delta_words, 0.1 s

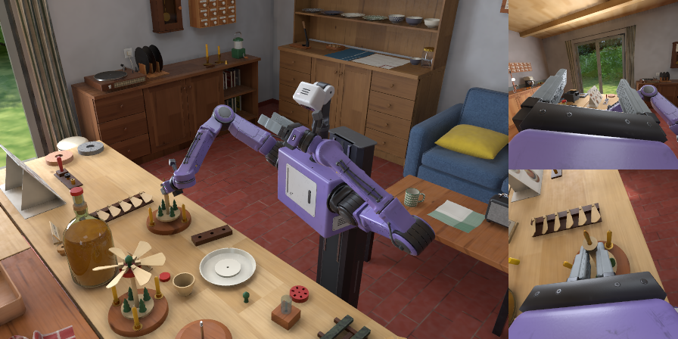R -390 941 1594, -53 61 59, 74 0 67, 16. L 43 484 1246, -81 -34 47, 40 27 88, 94. Base. Camera 1852, 0 47 88, 100 1 0

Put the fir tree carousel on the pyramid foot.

R right 1 down 10 near 1 tipaway 0 close 8 L right 0 B500500500
